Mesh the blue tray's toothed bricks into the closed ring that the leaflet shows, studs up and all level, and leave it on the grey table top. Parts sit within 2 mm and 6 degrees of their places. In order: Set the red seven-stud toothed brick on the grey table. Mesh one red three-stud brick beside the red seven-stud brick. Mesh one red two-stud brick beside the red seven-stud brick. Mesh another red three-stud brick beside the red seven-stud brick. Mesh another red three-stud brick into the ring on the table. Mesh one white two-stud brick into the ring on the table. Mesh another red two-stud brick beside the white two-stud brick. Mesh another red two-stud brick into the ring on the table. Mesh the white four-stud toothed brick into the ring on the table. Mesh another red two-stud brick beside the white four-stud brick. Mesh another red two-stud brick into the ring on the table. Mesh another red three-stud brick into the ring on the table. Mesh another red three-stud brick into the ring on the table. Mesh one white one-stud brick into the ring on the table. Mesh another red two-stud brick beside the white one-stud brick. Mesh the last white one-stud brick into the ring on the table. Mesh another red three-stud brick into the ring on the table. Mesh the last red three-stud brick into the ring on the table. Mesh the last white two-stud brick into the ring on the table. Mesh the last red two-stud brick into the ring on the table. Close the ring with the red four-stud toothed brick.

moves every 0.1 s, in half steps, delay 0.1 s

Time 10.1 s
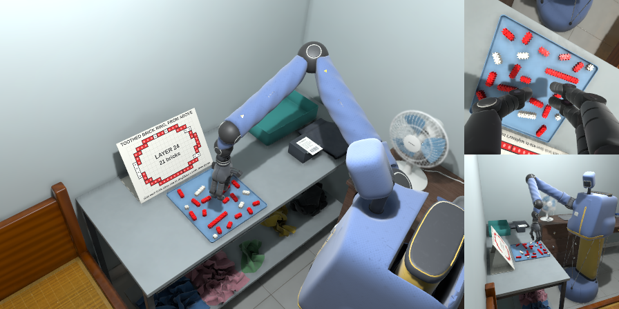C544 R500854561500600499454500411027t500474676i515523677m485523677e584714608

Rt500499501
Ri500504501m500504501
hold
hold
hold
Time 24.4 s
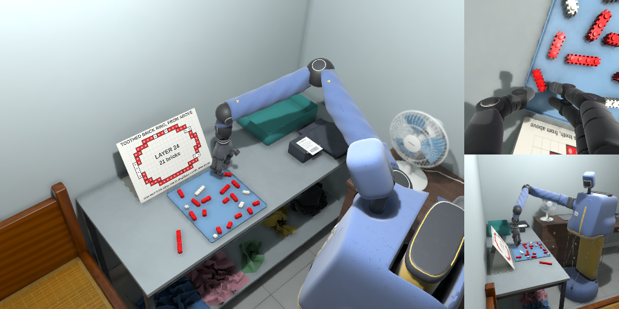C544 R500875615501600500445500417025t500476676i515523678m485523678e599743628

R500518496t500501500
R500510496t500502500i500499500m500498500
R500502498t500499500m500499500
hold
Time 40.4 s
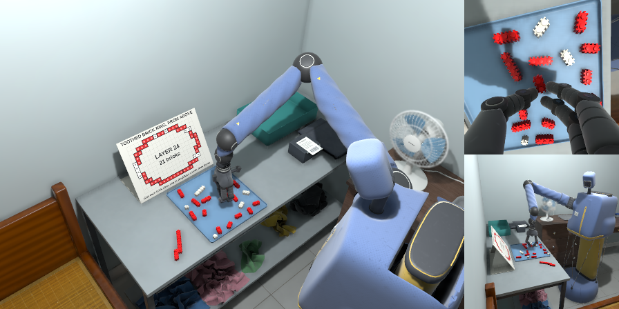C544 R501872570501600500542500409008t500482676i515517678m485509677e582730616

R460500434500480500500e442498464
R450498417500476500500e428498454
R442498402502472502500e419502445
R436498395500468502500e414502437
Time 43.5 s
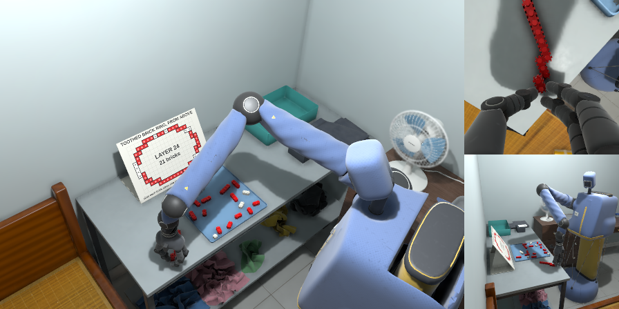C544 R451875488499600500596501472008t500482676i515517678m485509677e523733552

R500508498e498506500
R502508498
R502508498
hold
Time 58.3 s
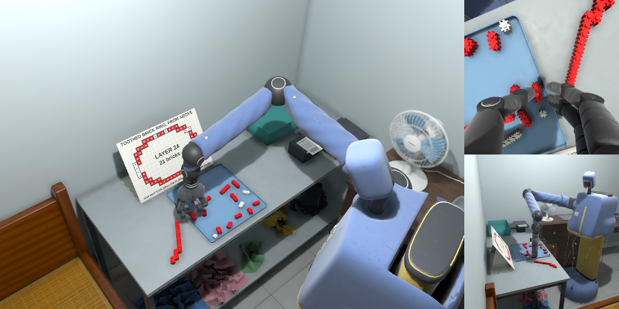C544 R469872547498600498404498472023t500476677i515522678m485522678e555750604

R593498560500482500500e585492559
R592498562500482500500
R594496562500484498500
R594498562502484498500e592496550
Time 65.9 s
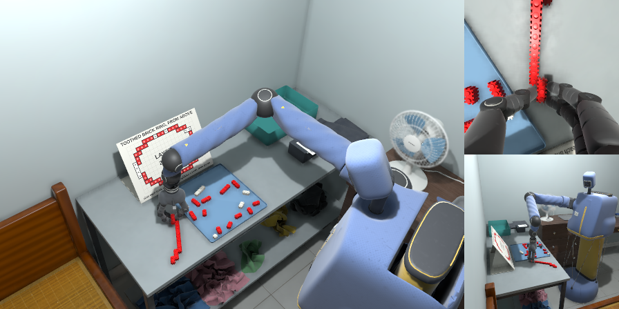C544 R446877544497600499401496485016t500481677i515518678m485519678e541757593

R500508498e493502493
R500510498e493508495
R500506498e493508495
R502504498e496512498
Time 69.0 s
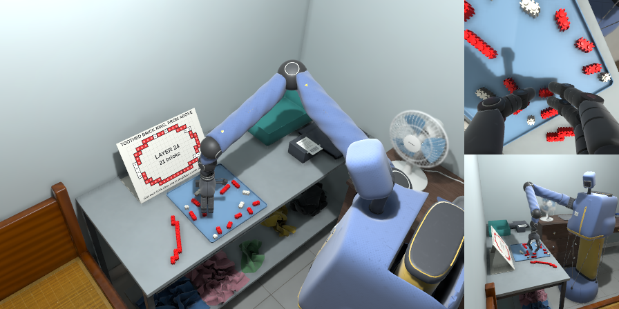C544 R486872558500600499512499401022t500477677i515522678m485522678e567734608

R577498523500412500500e553476522
R577498523502414500500e561504539
R579496523502412500500e563508539
R579498523502412498500
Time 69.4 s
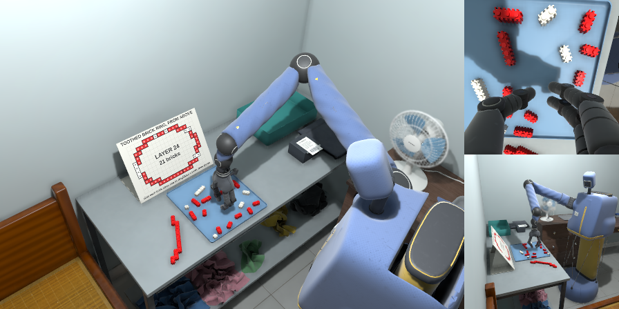C544 R504872564500600499574499433022t500477677i515522678m485522678e583729616

R577498521502414498500e565512537
R569494518502422500500e567518539
R561496519500434500500e560510529
R546496513500450500500e545516523
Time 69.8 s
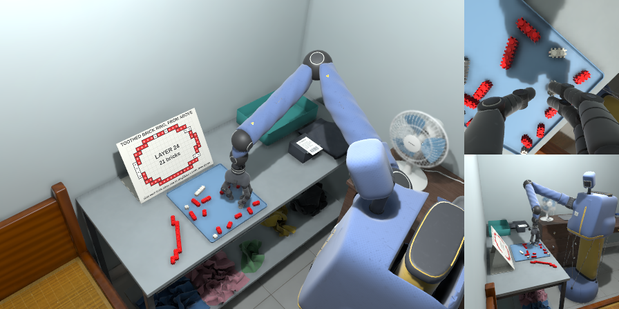C544 R518872568500600500598500478022t500477677i515522678m485522678e593730621

R531498508502464500500e537532526
R516498502502480498500e520530520
Re507514509
R500498498
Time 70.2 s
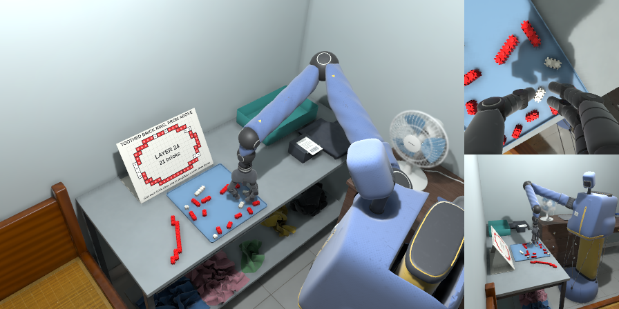C544 R523872571500600500600500501022t500477677i515522678m485522678e601734626

hold
R502498498500500500500
hold
R500502498
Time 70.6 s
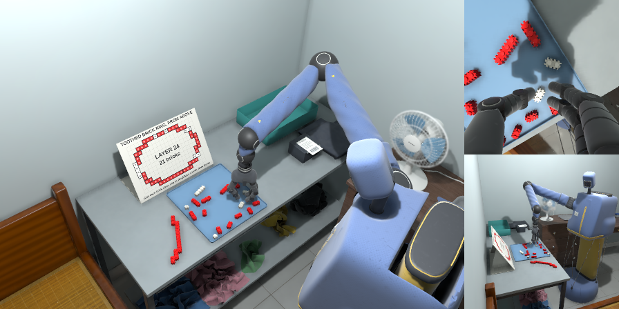C544 R524872571501600500600499501022t500477677i515522678m485522678e601734626

R500514498
R500524498
R500526498
R502522498
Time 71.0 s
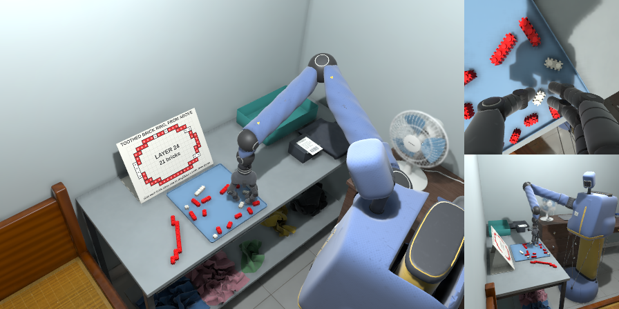C544 R523876571501600500600499501022t500477677i515522678m485522678e600736626

R502516496
R502508496
R500500498
hold
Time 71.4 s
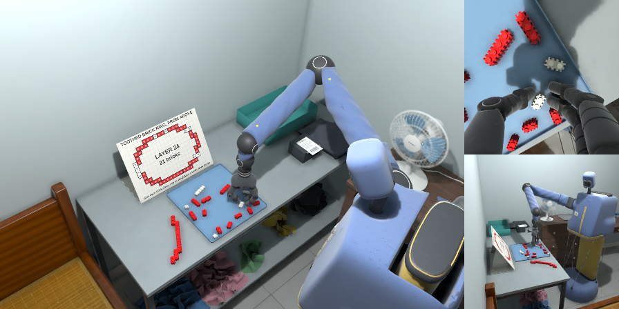C544 R524879571501600500600499501022t500477677i515522678m485522678e599739627

Rt500505500i500495500m500496500
Rm500495500
Rt500506500i500495500m500495500
Rt500506500i500494500m500495500
Rt500501500i500495500m500499500
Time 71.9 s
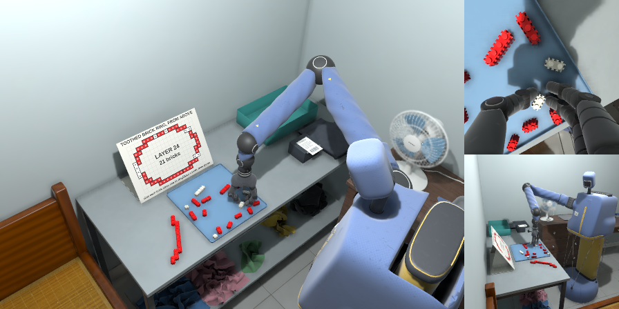C544 R523879571501600500600499501013t500482677i515517678m485518678e599739627

Ri500495500
Ri500494500m500500499
Ri500494500
Rt500503499i500499499m500498499
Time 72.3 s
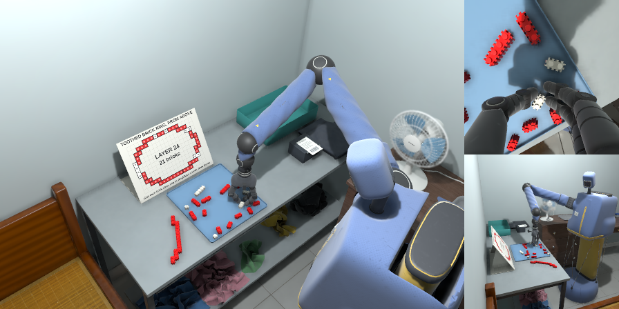C544 R523879571501600500600499501011t500482677i515512678m485518679e599739627

Rt500504498i500500499m500496499
hold
hold
Rm500495499
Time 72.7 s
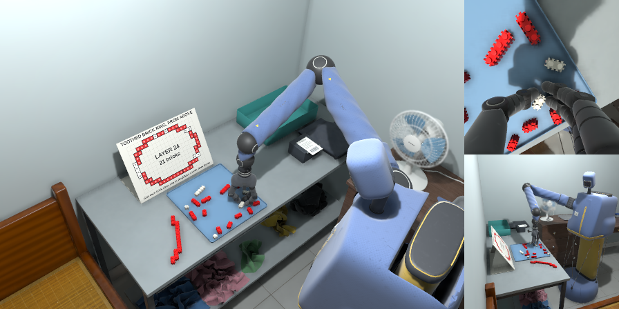C544 R523879571501600500600499501008t500483676i515509678m485518678e599739627

hold
Rm500496499
R500492498
R500486498e506490499
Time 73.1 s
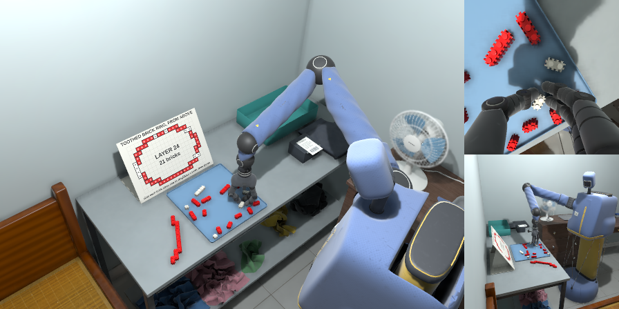C544 R523879571501600500600499501008t500483676i515509678m485518679e599739627

R500476496
R502470496
R502470496
R500474498
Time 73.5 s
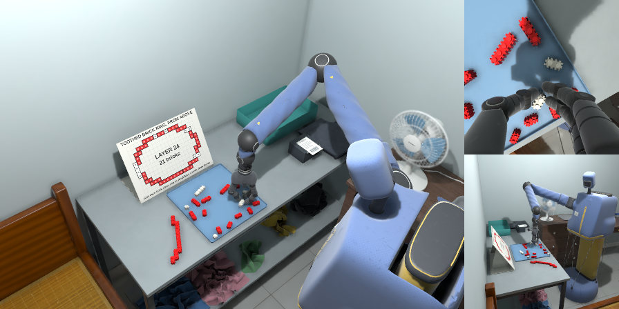C544 R524875571501600500600499501008t500483676i515509678m485518679e600736626

R500484498
R500492498
hold
hold
R479500492500496500500
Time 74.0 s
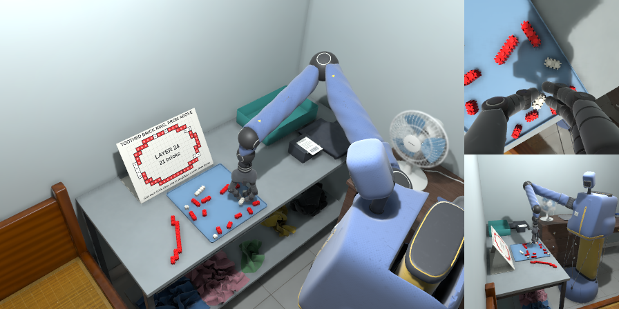C544 R523872571501600500600499501008t500483676i515509678m485518679e601734626

R454500489500490500500
R425500482500486498500e433500474
R403498479500482498500e415498463
R386498475500476498500e404500455
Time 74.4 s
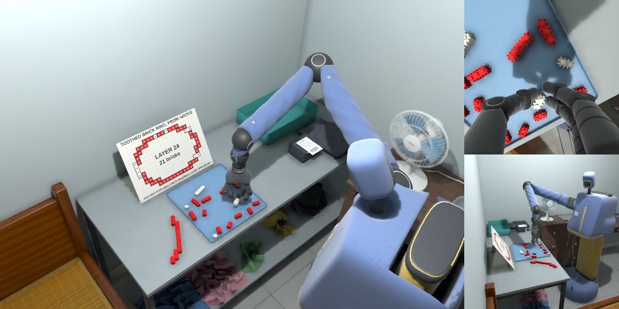C544 R515873569501600500600499507008t500483676i515509678m485518679e593734623

R380498474500474500500e402506449
R376496472500474500500e401508443
R374496472500476500500e400510437
R374496472500474500500t500502500m500495498e399510431
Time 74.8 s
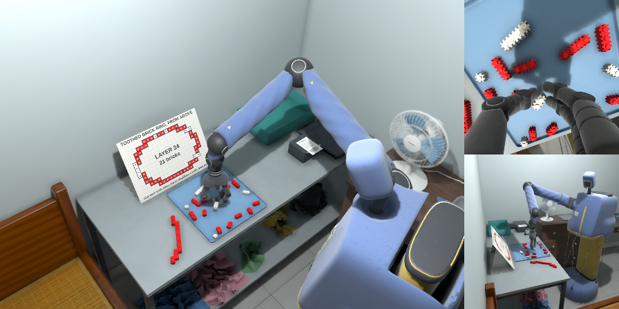C544 R490873564503600499597497524008t500483676i515509678m485518679e572734611

R376498472500474500500e403512427
R376498472500474500500
R378498472500476500500
R388498475502478500500
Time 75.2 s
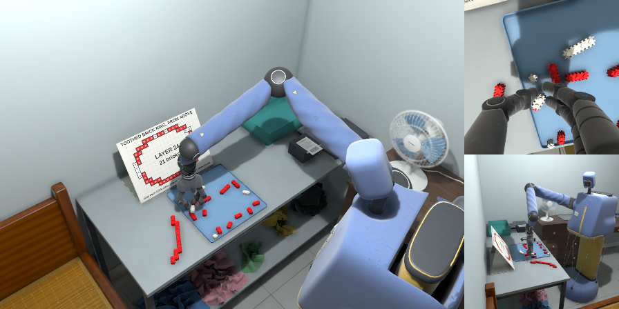C544 R464873558505600499591495542008t500483677i515509678m485517678e551736595

R407504479502480500500
R430506484502486500500
R450506490500490502500
R473502495
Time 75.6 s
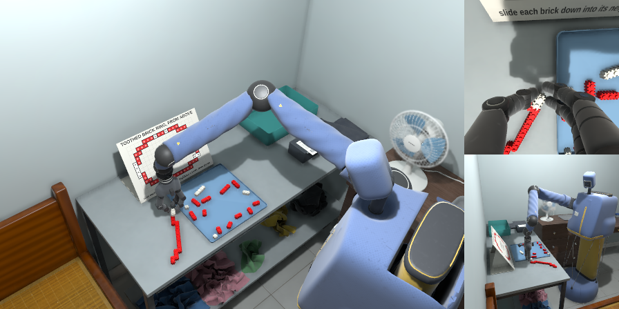C544 R443874553507600500584494554008t500483677i515509678m485517678e535740579

hold
R502498498
hold
hold
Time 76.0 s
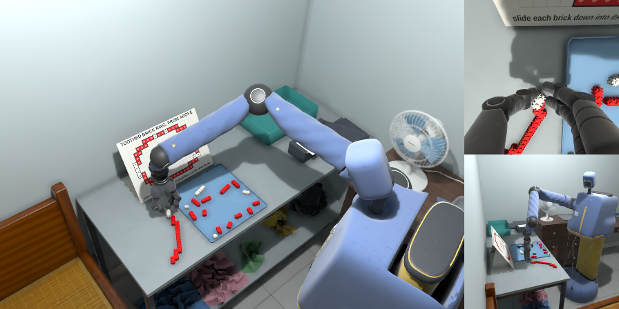C544 R440874553506600500583495556008t500483677i515509678m485517678e534741576

hold
R502502498500500504500
R502506498499498506500
R502508500
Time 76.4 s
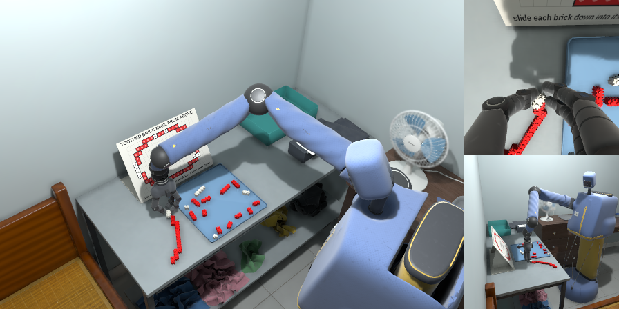C544 R440874552505600500583496556008t500483677i515509678m485517678e534741577

R502508500
R502510498
R500508496
R500504498
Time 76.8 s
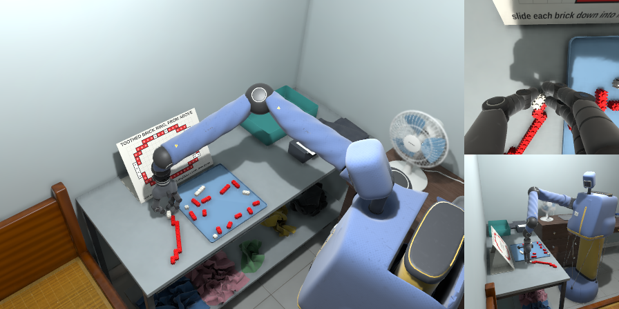C544 R440877553503600499582498557008t500483677i515509678m485517678e535742579

hold
R502498498
hold
hold
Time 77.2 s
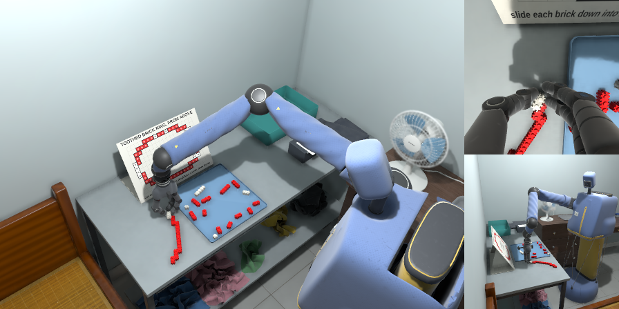C544 R440878553503600499582498557008t500483677i515509678m485517678e535743579

R500492498
R500486498
R500482498
R502480498
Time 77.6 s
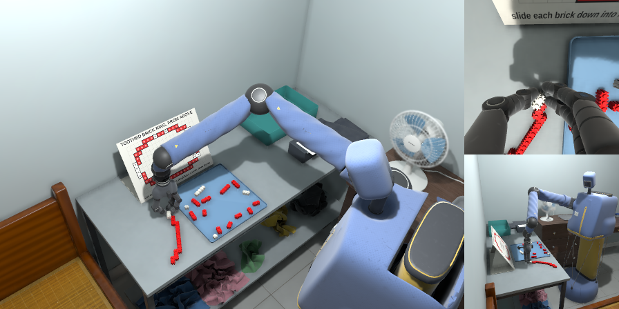C544 R440876553503600499582498557008t500483677i515509678m485517678e535742579

hold
hold
R500498496
hold
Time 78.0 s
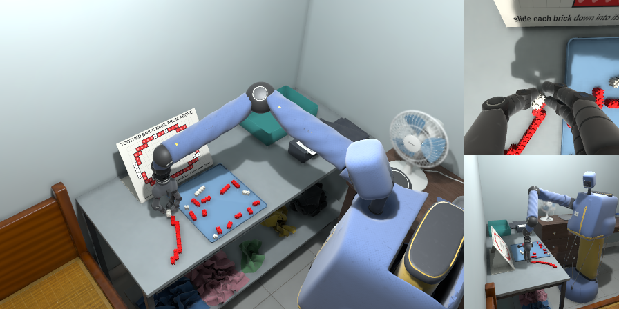C544 R440874553503600499582498557008t500483677i515509678m485517678e535741579

hold
R504500496503502508500
R504504496506502513500
R504506496
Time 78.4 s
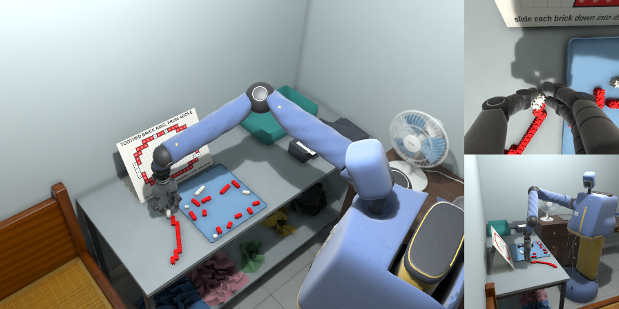C544 R440875553501600500583499556008t500483677i515509678m485517678e536741580

R502508498t500504499m500497500
R500510498
R500510498
R502504498500500502500
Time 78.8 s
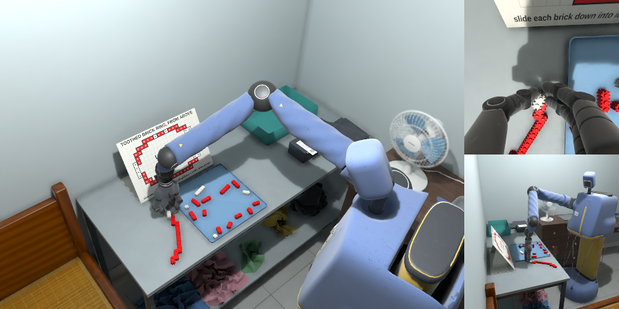C544 R440877553497600502583501556008t500484677i515509678m485518679e537741582

hold
hold
hold
R500504496
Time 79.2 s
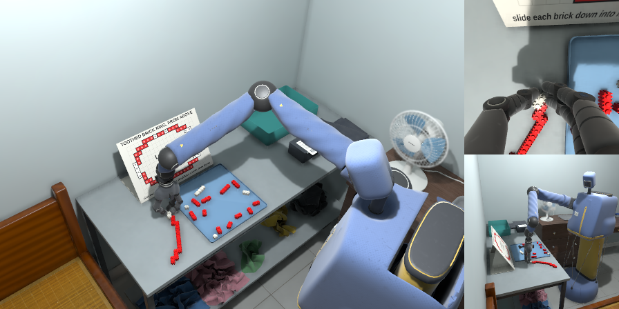C544 R440877553497600502583502556008t500484677i515509678m485518679e538742583

R500508496
R500510498
R500506498
R502504498
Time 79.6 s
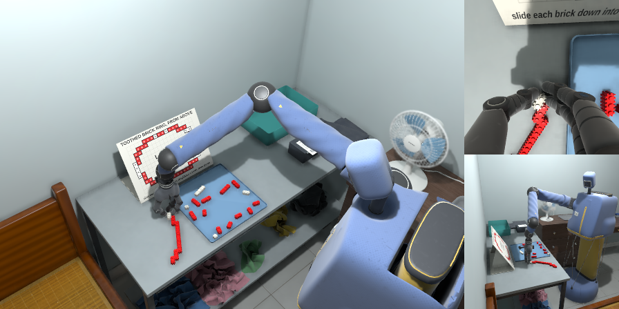C544 R440879553497600502583502556008t500484677i515509678m485518679e537743583

hold
R502500496500504500500
R500500496500508500500t500501500
Rm500499500
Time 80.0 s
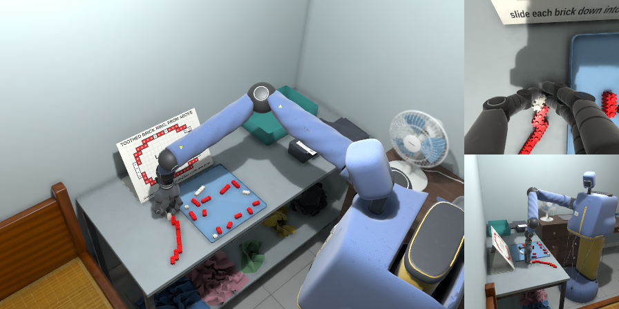C544 R440880552497600502583502555008t500484677i515509678m485518679e537744583

Rt500499500i500501500m500501500
Rt500498500i500503500m500502500
Rt500496500i500504500m500504500
Rt500496500i500505500m500505500
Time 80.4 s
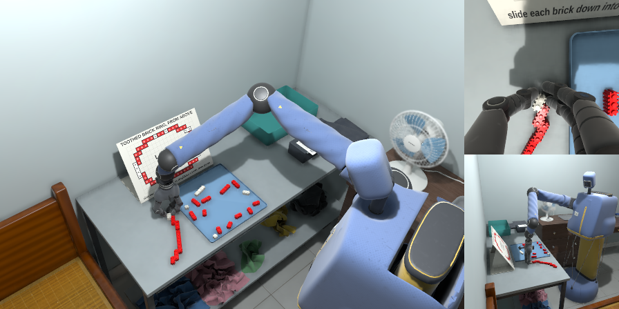C544 R440880552497600502585502553011t500482677i515511677m485519679e537744583

Rt500494500i500510501m500507500
Rt500497500m500507500
Rt500498499
Ri500503500m500504500
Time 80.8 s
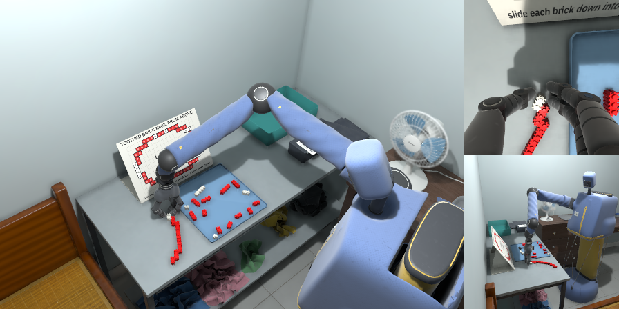C544 R440880552497600502585502553022t500477677i515519678m485524678e537744583

hold
Rm500501500
hold
Rm500499500
hold
R500496498m500498500
R500488496
R502478496m500497500e497486490
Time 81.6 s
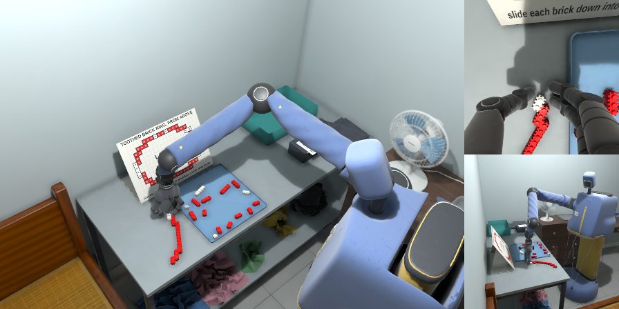C544 R440880552497600502585502553025t500476676i515522678m485526678e537744583

R502468498m500497500e499482492
R504464498502502500500m500497500
R520470496500512500500
R540480495500526498500
